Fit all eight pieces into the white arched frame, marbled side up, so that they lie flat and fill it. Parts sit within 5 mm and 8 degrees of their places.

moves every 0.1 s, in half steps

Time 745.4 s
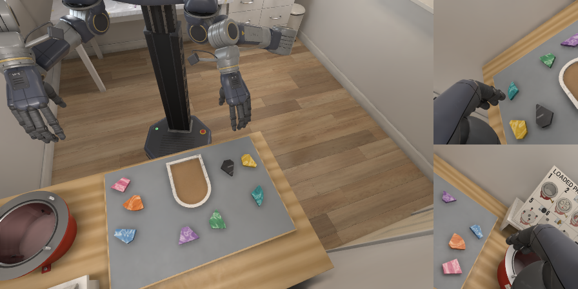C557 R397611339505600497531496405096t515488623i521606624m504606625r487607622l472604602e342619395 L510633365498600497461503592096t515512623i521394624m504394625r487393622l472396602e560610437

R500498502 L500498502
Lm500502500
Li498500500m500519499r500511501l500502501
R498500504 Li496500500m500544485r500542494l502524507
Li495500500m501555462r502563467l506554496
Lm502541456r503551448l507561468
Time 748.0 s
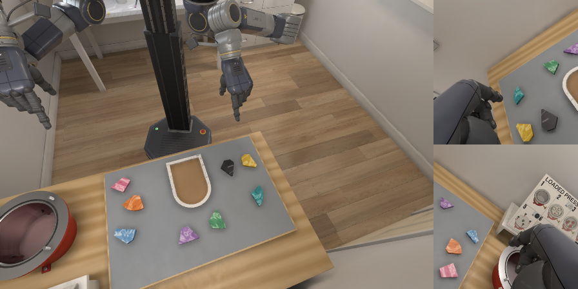C557 R397599339505600497531496405072t515488623i515605624m506544575r490540567l478539560e342607394 L510621365498600497461502592072t515512623i515394624m506456575r490460566l479461560e560599436

R498458502e500460500 L500456502e500458498
R498460502e500460500 L500458502e500460498
R498460504e500460500 L498460502e500460498
R499460504e500462500 L498460502e500462498
R499460504e500464500 L500460502e500462498
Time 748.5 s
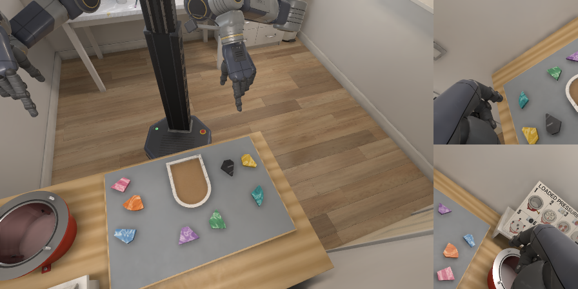C557 R396589339505600498531496405072t515488623i515605624m506544575r490540566l478539560e342596394 L510610365498600497461502592072t515512623i515394624m506456575r490460566l479461560e560588436

R500464502e500466500 L500462502e500464498
R498464502e502466500 L499464504e500466498
R498462502e500462500 L498462504e500462498
R499464504e500466500 L498464502e500464498
R498476504e500474502 L500474502e500472500
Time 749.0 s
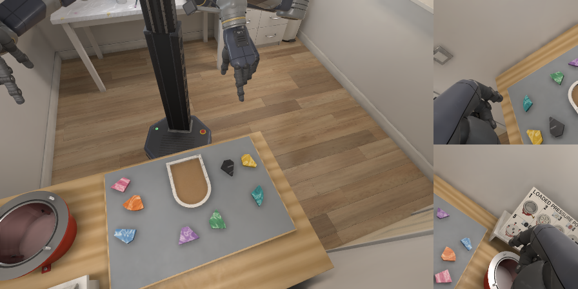C557 R397578339505600497531496405072t515488623i515605624m506544575r490540566l478539560e342586394 L510600365498600497461502592072t515512623i515394624m506456575r490460566l479461560e560578436

R500488502e499488504 Le502484498
hold
hold
hold
hold
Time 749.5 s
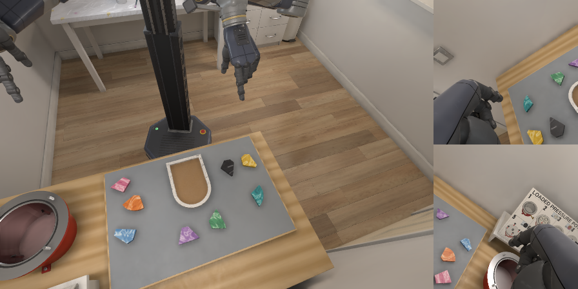C557 R397578339505600498531496405072t515488623i515605624m506544575r490540566l478539560e342585394 L510599365498600497461502592072t515512623i515394624m506456575r490460566l479461560e560576437

R498498504 B501500501
L498498504 B506497508
B516493522
B528488537
B538485550
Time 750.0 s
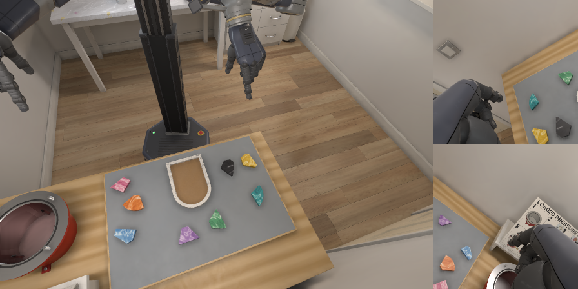C557 R404577330505600497539495408072t515488623i515605624m506544575r490540566l478539560e344585383 L515599365499600496453503588072t515512623i515394624m506456575r490460566l479461560e559576438

B546482559
B549481564
B549481564
B546482560
B541484553
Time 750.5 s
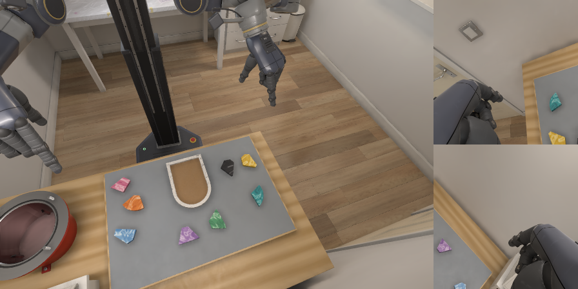C557 R428578298506600500559496419072t515488623i515605624m506544575r490540566l478539560e357585338 L528599358500600497434502575072t515512623i515394624m506456575r490460566l479461560e554576442

B532488543
B521492529
B510496513
hold
hold
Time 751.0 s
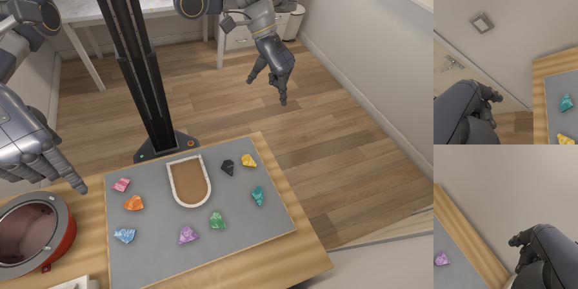C557 R438577291506600500565496424072t515488623i515606624m506544575r490540566l478539560e366585322 L533599359500600496429502570072t515512623i515394624m506456575r490460566l479461560e552576444

hold
hold
hold
hold
hold
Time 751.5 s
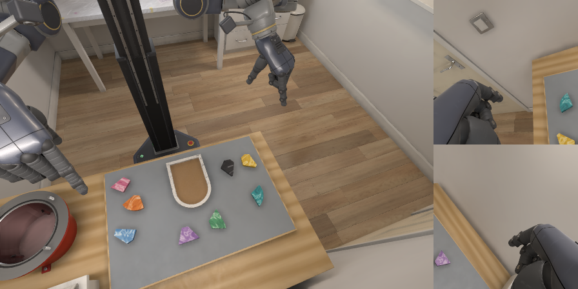C557 R438578291506600500565496424072t515488623i515606624m506544575r490540566l478539560e366585322 L533600358500600497429502570072t515512623i515394624m506456575r490460566l479461560e552576443

hold
Rt500502501i500498501 L496506503498500502500t500498501i500502501
Rt500510501i500490501 L492522497495500505500t500490502i500510502
Rt500512501i500488501 L488554486491500511500t500488501i500512501
Rt500513501i500488500 L480584479484500516500t500487501i500511500e483582520
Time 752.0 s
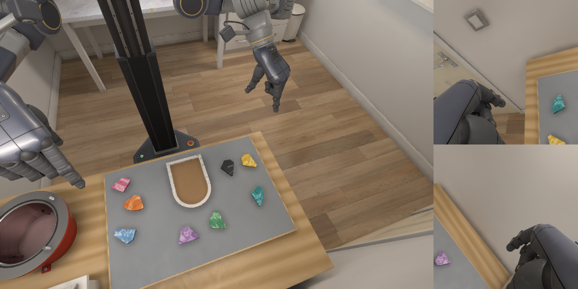C557 R437578291506600500565496424057t515497624i516594625m506544575r490540566l478539560e366585322 L531608356494599491429502570057t515503625i515407627m506456575r490460566l479461560e551582444

L477602477479500522500e469602534
Ri500495500 L473610476477500523500i500509500e454612543
Rt500503498 L471616476477500523500t500497498i500505500e440614545
R498502502t500505500i500487500m500500499r500500499l501500499 L469616474477500523500t500493499i500505500e428610545
R496508501500502498500t500501499i500499500 L471618472475500525500t500492500i500503500e418596542
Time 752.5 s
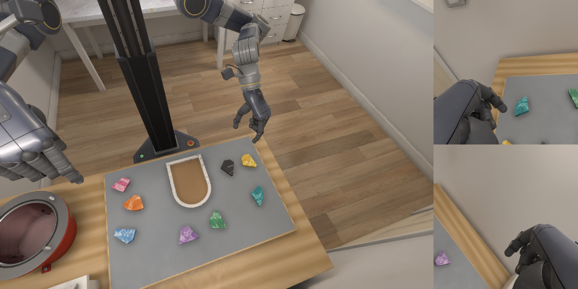C557 R438578291506600500564496424041t515507625i516582625m506544574r490540566l479539560e366585322 L523639348472592471429500570041t515492624i516416626m506456575r490460566l479461560e538611455

R494520503502504496500t499500500 L473616472477500523500t500496500i500504500e419580538
R489550511507512493500t500499500 L475610477479500522500t499500500i500501500e434556528
R484582514509518489500 L476596479479500520500t500491499i500510499m500500498r500500499l500500499e468522516
R480602518512522485500 L485566488486500512500t500498500i500501500m500500499r500499500l500501500e495500507
R477612519512524483500 L493536495493500507500t500491499i500509499m500501499r500500499l500500499e506496501
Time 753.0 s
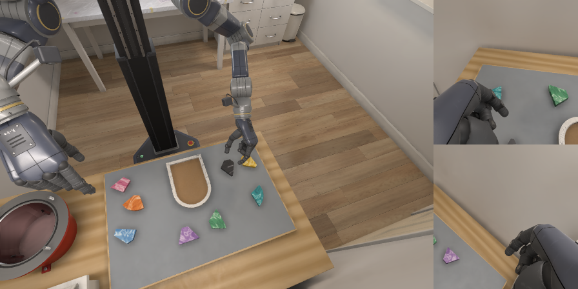C557 R434598294516599506552497415044t515506625i516587625m506544574r490540566l479539559e361601328 L517662341457580457429500570031t515485624i515422625m506456574r490460566l479461559e525622461

R477616519510526483500 L496514499t500503500i500496500m500500501r500500501l500500501
R477616521510526481500 Lm500500501
R477616521510526481500
R477618521508526481500e493600616
R477618521508524481500e505592634
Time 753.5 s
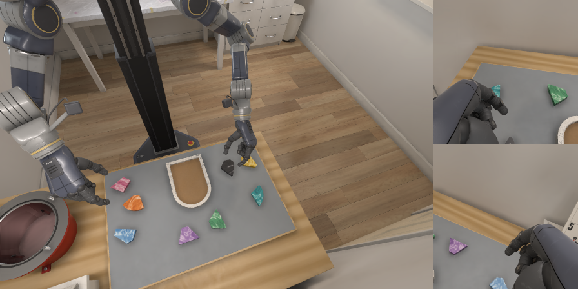C557 R429630299535593509529498404044t515506625i516587625m506544574r490540566l479539559e355631353 L517663341457579456429500570034t515487624i515420625m506456575r490460567l478461560e525622461

R477616523506524481500e527584649
R479616524505524480500r500500501 L500500502
R481614522505524480500
R481610522505524480500
R481608522502524482500
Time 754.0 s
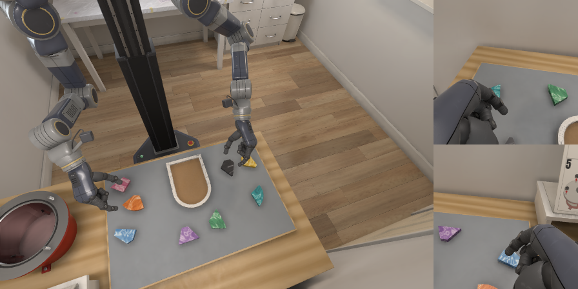C557 R425657304552585504509499400044t515506625i516587625m506544574r490540566l479539559e374648396 L517663341457579456429500570034t515487624i515420625m506456575r490460567l478461560e525622461

R485594520502520484500
R490574517502514488500
R491546511501508494500
R493522505500504498500
R498506502
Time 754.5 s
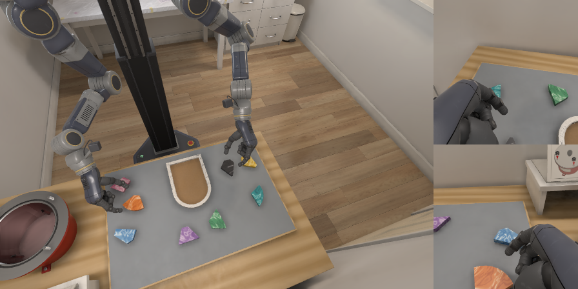C557 R422674307560580498497500400044t515506625i516587625m506544574r490540566l479539559e392645411 L517664341457579456429500570034t515487624i515420625m506456575r490460567l478461560e525622461

hold
hold
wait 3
R496498501 L496496501
hold
L498498502
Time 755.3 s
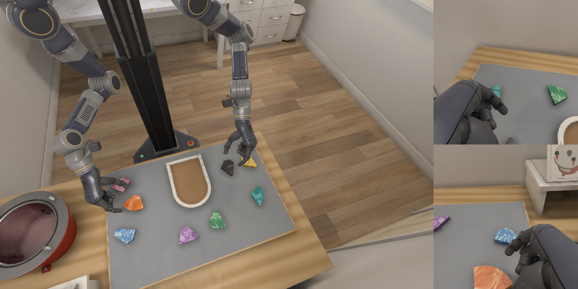C557 R422674307560580498497500400044t515506625i516587625m506544574r490540566l479539559e392645411 L517663341457579456429500570034t515487624i515420625m506456575r490460567l478461560e525622461

hold
hold
R504508502
R512518502
R518528500
R520534499
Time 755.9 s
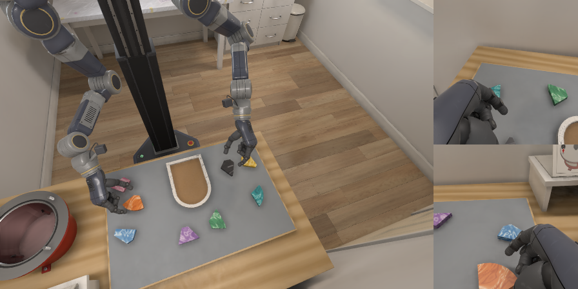C557 R425679307560580498497500400044t515506625i516587625m506544574r490540566l479539559e392645411 L517663341457579456429500570034t515487624i515420625m506456575r490460567l478461560e525622461

R518534498
R514532498
R506526499
R500516502
R498506502
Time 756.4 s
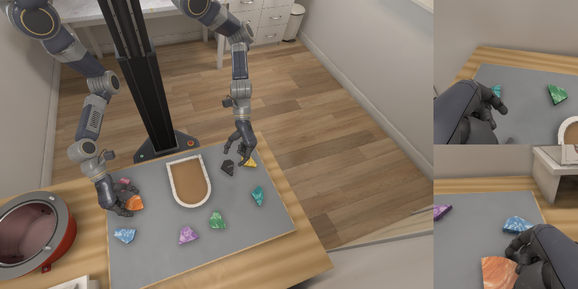C557 R428685306560580498497500400044t516506625i516587625m506544574r490540566l479539559e391645411 L517663341457579456429500570034t515487624i515420625m506456575r490460567l478461560e525622461

hold
R500502502
Rt498500499
Rt499503499i500495500
R502504502t499504500i500494500
Rt499506500i499494500
Ri499494500
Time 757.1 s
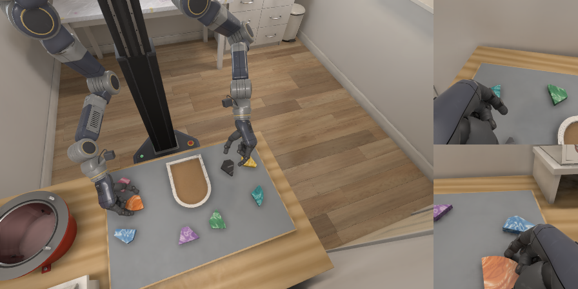C557 R428686306560580498497500400041t516507624i515583625m506544574r490540566l479539559e391645411 L517663341457579456429500570034t515487624i515420625m506456575r490460567l478461560e525622461

Ri499495500
Rt499505500i500495500
R500506502t499505500i500495500
Rt499505500
Ri500495500
Rt499505500
R499504504t499505500i500499500
